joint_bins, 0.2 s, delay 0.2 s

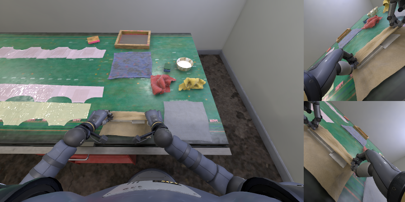R joints 5 15 -54 113 -25 -62 47, 428 14 881, 30 8 -95, 92 25 31, 0, tips 19 51 121, 24 64 125, 7 57 124, -10 43 56, -22 42 51. L joints -20 38 -11 121 14 -37 21, 429 239 880, 30 -8 -95, -92 24 -31, 0, tips 15 -55 120, 25 -60 125, 6 -60 123, -10 -43 56, -22 -42 51. Torso joints 804. Base. Head 0 55. Camera 122 0 1504, 57 0 -82, 0 -100 0

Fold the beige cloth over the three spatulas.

127 128 128 130 130 126 127 105 128 120 128 128 131 128 128 132 128 128 128 129 128 127 131 127 129 128 130 129 124 128 95 128 135 128 128 124 128 128 126 128 128 128 130 128 128 128 128 128 128 128 128 128
